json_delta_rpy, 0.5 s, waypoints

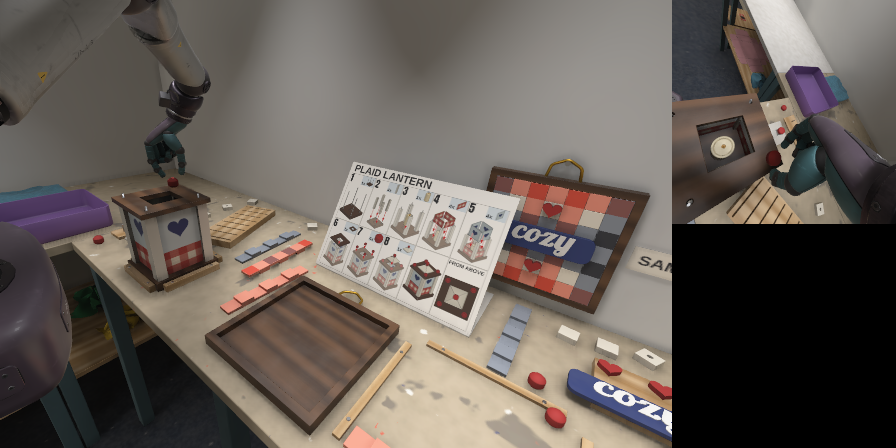R 446 456 236, 10 -11 -99, -67 73 -15, 22, tips 16 21 124, 15 72 126, 6 43 74, -10 40 66, -22 39 59. Base. Camera 152 -400 466, 67 62 -41, 69 -72 4

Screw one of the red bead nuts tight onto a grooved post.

{"arm": {"position": {"x": 1.4, "y": -1.4, "z": -24.0}, "rotation": {"roll": 1.9, "pitch": 1.9, "yaw": 25.7}, "grip": 0.22, "thumb": {"thumb_x": 0.8, "thumb_y": -0.3, "thumb_z": 0.0}, "index": {"index_x": -0.8, "index_y": -0.5, "index_z": -0.7}, "middle": {"middle_x": 0.0, "middle_y": 0.1, "middle_z": 0.2}, "ring": {"ring_x": 0.0, "ring_y": 0.6, "ring_z": -0.7}, "little": {"little_x": 0.5, "little_y": -0.1, "little_z": -0.9}}, "base": {"forward": -0.2, "left": 0.3, "turn_left": 0.0}}
